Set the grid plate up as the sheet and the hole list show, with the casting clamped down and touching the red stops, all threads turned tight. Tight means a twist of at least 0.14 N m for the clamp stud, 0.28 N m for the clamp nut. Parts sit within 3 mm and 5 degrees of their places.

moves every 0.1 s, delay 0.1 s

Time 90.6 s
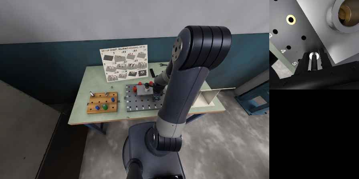C555 R539667341500600500507500600031e537532302 E495555

R500500500500444500500
R500500500500442500500
R501500499500445500500
R501500499500462500500
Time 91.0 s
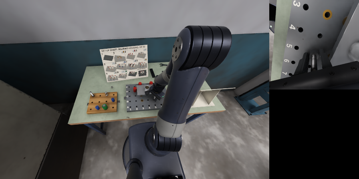C555 R539667341500600500429500570031e537532302 E495555

R500499500500485500500
R500499500
hold
R501500499500501500469
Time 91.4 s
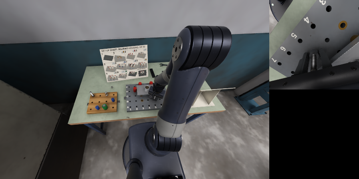C555 R539666341500600499409500542031e537532302 E495555

hold
R500500500
hold
R500500500500501500500
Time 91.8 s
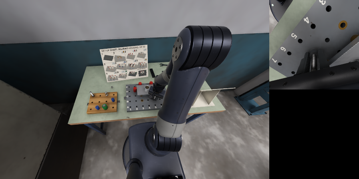C555 R539666341500600499410500543023e537532302 E495555

R500500500500519500500
R500500500500542500500
R500500500500554500500
R500500500500556500500
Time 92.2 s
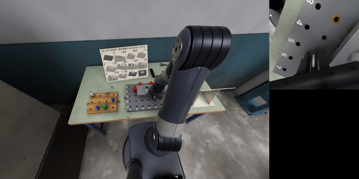C555 R539667341500600499427501568023e537532302 E495555

R501500500500556500500
R501500499500558500500
R501500499500557500500
R501500499500556500500
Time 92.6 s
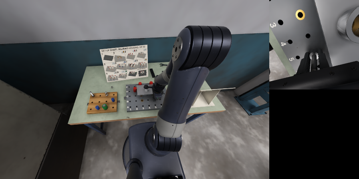C555 R539667341500600499505501600023e537533302 E495555

R501500499500557500500
R501500499500557500500
R500500499500557500500
R500500499500556500500
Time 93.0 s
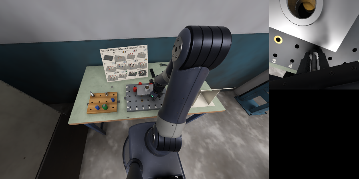C555 R539667341500600499579501561023e537533302 E495555

R500500499500556500500
R500500499500558500500
R500500499500557500500
R500500499500558500500
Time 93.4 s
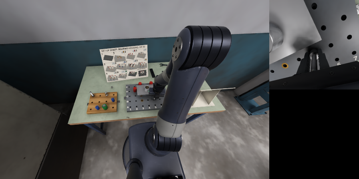C555 R539667341500600500598500481023e537533302 E495555

R500500499500557500500
R500500499500556500500
R500500499500557500500
R500500499500557500500
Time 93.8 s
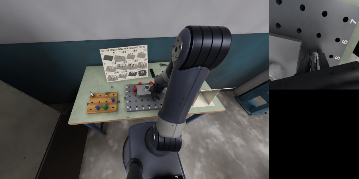C555 R539667341500600500549500413023e537533302 E495555

R500500499500557500500
R499500499500556500500
R499500499500557500500
R500500499500557500500
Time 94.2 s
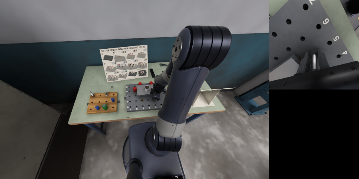C555 R539667341500600500465500406023e537533302 E495555

R500500500500556500500
R500500500500555500500
R500500500500538500500
R500500500500515500500
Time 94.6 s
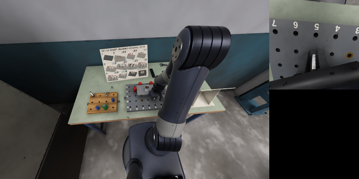C555 R539667341500600500407500464023e537533302 E495555

hold
hold
R500500500500500500510
R500500500500500500508
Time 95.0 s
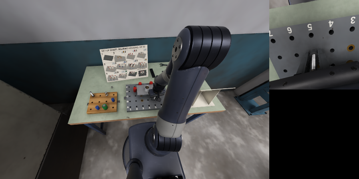C555 R539667341500600499403500477023e537533302 E495555

hold
hold
R500499499500492500500
R500499499500471500500
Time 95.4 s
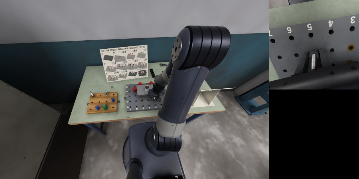C555 R539667341500600499403500477031e537533303 E495555

R500500499500453501500
R501500500500448501500
R501500500500446500500
R500499500500446500500
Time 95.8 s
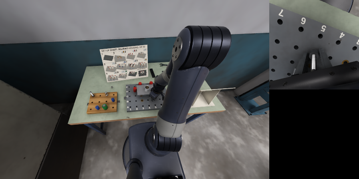C555 R539667341499600499432499427031e537533302 E495555

R500499499500447500500
R501500500500448500500
R500500500500447500500
R500500500500447500500
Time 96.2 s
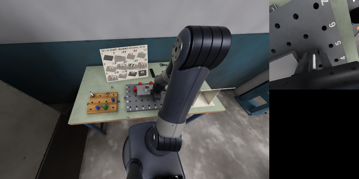C555 R539667341500600499506499400031e537533302 E495555

R500500499500447500500
R501500499500446500500
R501499499500447500500
R500499500500446500500
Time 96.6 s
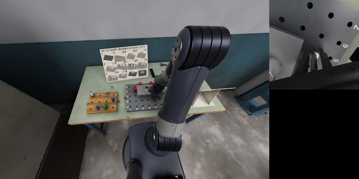C555 R539667341500600499576499435031e537533302 E495555

R500500500500447500500
R500500500500446500500
R501500499500447500500
R501500499500447500500
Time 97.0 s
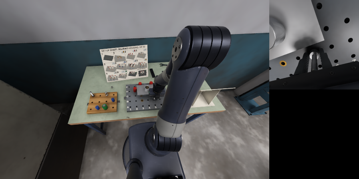C555 R539667341500600500599500511031e537533302 E495555

R500500500500446500500
R500499500500447500500
R500499500500446500500
R501500499500446500500
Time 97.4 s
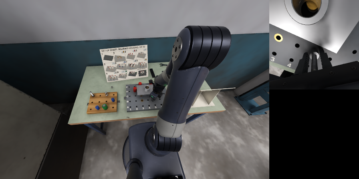C555 R539667341500600500560500580031e537533302 E495555

R501500499500447500500
R500500500500448500500
R500500500500454500500
R500500500500476500500
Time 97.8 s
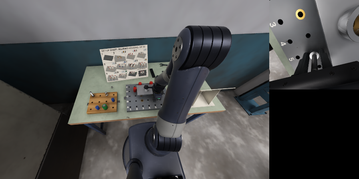C555 R539667341500600500483500599031e537533302 E495555

hold
hold
R501499499500500500469
hold
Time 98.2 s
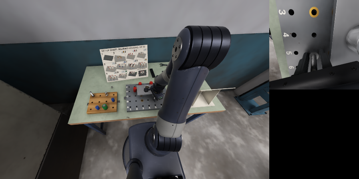C555 R539667341500600499463500593031e537533303 E495555

hold
R500500499
R500500499500502500500
R500500499500519500500
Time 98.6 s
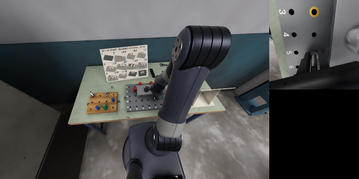C555 R539667341500600499463500593023e537533302 E495555

R500500499500540500500
R500500499500552500500
R500500499500555500500
R500500499500555500500
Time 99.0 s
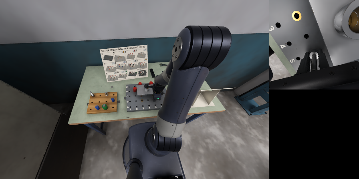C555 R539667341500600500512500599023e537533302 E495555

R500500499500555500500
R500500499500555500500
R500500499500554500500
R500500499500555500500
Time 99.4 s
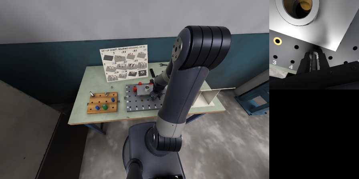C555 R539667341500600500581500558023e537533302 E495555

R500500499499555500500
R500500499499555500500
R500500499500554500500
R500500499500555500500
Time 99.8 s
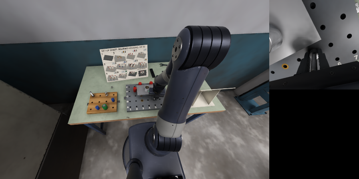C555 R539667341500600499598500479023e537533302 E495555

R500500499500555500500
R500500499500554500500
R500500499500554500500
R500500499500554500500
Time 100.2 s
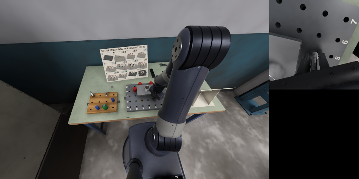C555 R539667341500600499550500414023e537533302 E495555

R500500499500556500500
R500500499500555500500
R500500499500553500500
R500500499500547500500
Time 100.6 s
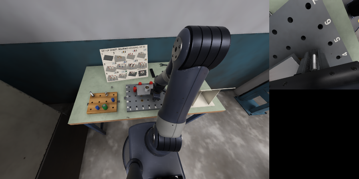C555 R539667341500600499471499404023e537533303 E495555

R500500499500536500500
R500500499500531500500
R500500499500529500500
R500500499500520500500
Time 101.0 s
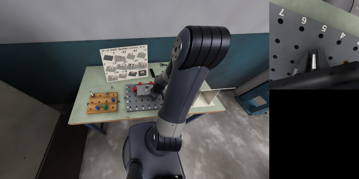C555 R539667341500600500422500438023e537533303 E495555

hold
R500500499500502500500
hold
R500500499500501500514
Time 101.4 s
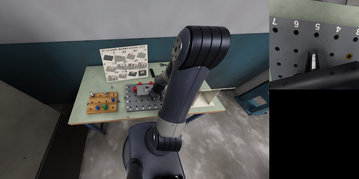C555 R539667341500600500412500452023e537533303 E495555

hold
hold
hold
R500498500
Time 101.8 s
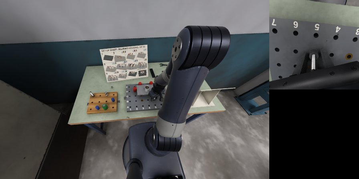C555 R539667340500600499412500453037e537533303 E495555

R500488500
R501475500
R501462499
R499452499500499500500
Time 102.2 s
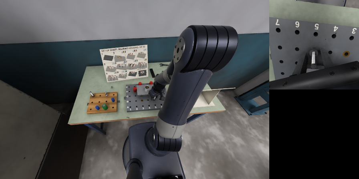C555 R539662341500600500412500453037e536531297 E495555

R488455500500491500500
R474466502500481500500
R461480503500474500500
R451490503499470500500
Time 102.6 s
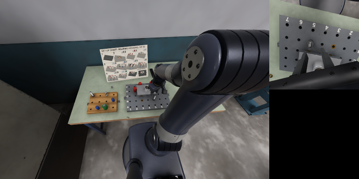C555 R533644341500600500419500441037e534526280 E495555

R446496504499468501500
R445499504500468501500
R446501503500468501500
R446501504500468501500
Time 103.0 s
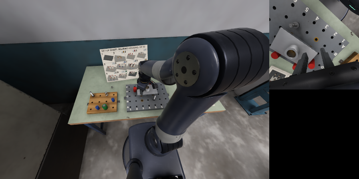C555 R511641343501600500454500411037e530526281 E495555

R445501504500467501500
R447501504500468501500
R446501504500467501500
R445501504500467500500
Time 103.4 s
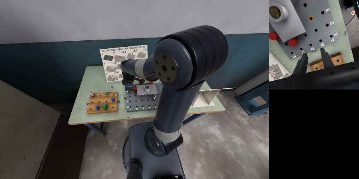C555 R488641344501600500501500400037e521529288 E495555

R447501503500468500500
R447501503499468501500
R447500504499469501500
R446500504500468501500
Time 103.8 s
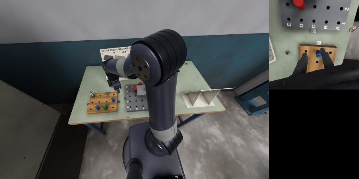C555 R464641346501600499549499413037e509533294 E495555

R446500503500468501500
R448500503500468501500
R449500504500469501500
R447500504500468501500
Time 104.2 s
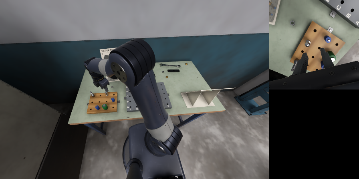C555 R440641348501600499584499446037e496541299 E495555

R448504503500468500500
R450510503500468500500
R461522502500474501500
R476533502500483501500
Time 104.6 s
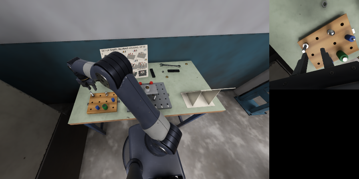C555 R417644349502600499600498492037e481553304 E495555

R490540501501491501500
R497544500
R501536499
R502526500
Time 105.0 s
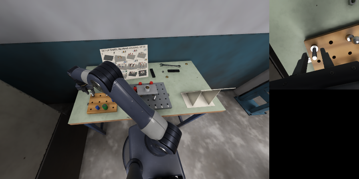C555 R410661350501600500600499509037e473564307 E495555

R501512500
R501504500
hold
hold
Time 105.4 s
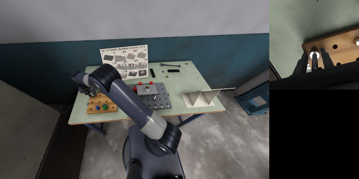C555 R410668350501600500600499508037e471567309 E495555

R501499499500500500463
hold
hold
hold
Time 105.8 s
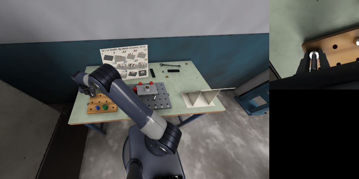C555 R410668350501600500600499508024e471567309 E495555

R501498499
R501489499
R502476500
R509465499
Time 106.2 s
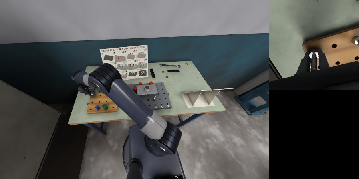C555 R411665350501600500600499508023e472566308 E495555

R519460498
R532467496
R543478495
R548490494
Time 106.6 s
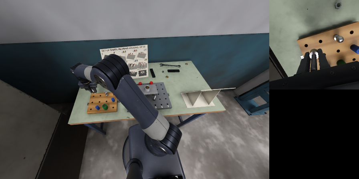C555 R421651349500600500600500508023e480554305 E495555

R551496494
R551501494
R552504494
R551504494
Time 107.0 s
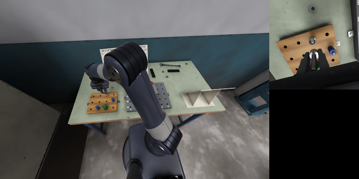C555 R443650346500600500600500508023e493543301 E495555

R551504494
R551504494
R551505495
R552505495
